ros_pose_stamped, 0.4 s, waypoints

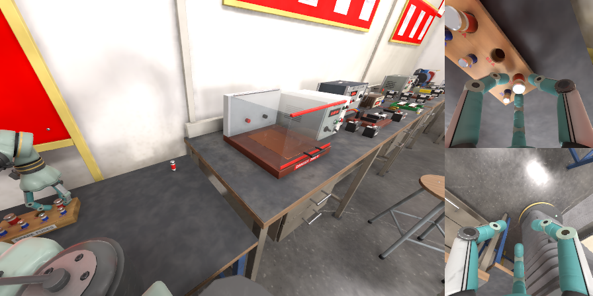R 421 -206 959, 0 -1 -100, -100 3 0, 50, tips 0 -33 146, 29 16 147, -28 17 147. L 5 768 861, 0 0 -100, 44 90 0, 38, tips 0 27 146, 24 -14 146, -23 -13 147. Base. Head 40 30. Camera 92 60 1312, 66 56 -50, 64 -77 0
right_pose: {position: {x: 0.4214, y: -0.2061, z: 0.9586}, orientation: {x: 0.696, y: -0.718, z: 0.003, w: 0.000}}
right_gripper: {position: 0.0497}
right_thumb: {thumb_x: 0.0000, thumb_y: -0.0327, thumb_z: 0.1463}
right_index: {index_x: 0.0285, index_y: 0.0164, index_z: 0.1468}
right_middle: {middle_x: -0.0284, middle_y: 0.0167, middle_z: 0.1469}
left_pose: {position: {x: 0.0055, y: 0.7682, z: 0.8606}, orientation: {x: -0.224, y: -0.975, z: 0.000, w: 0.001}}
left_gripper: {position: 0.0378}
left_thumb: {thumb_x: 0.0000, thumb_y: 0.0269, thumb_z: 0.1464}
left_index: {index_x: 0.0237, index_y: -0.0137, index_z: 0.1465}
left_middle: {middle_x: -0.0230, middle_y: -0.0131, middle_z: 0.1465}
base: {forward: 0.0000, left: 0.0000, turn_left: 0.000}
head: {pan: 0.697, tilt: 0.524}

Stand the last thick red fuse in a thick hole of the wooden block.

right_gripper: {position: 0.0498}
right_index: {index_x: 0.0283, index_y: 0.0161, index_z: 0.1460}
right_middle: {middle_x: -0.0291, middle_y: 0.0167, middle_z: 0.1461}
left_pose: {position: {x: 0.0050, y: 0.7686, z: 0.8949}, orientation: {x: -0.224, y: -0.975, z: 0.000, w: 0.001}}
left_gripper: {position: 0.0383}
left_thumb: {thumb_x: 0.0000, thumb_y: 0.0278, thumb_z: 0.1462}
left_index: {index_x: 0.0242, index_y: -0.0139, index_z: 0.1464}
left_middle: {middle_x: -0.0232, middle_y: -0.0131, middle_z: 0.1465}
base: {forward: 0.0001, left: 0.0000, turn_left: 0.000}
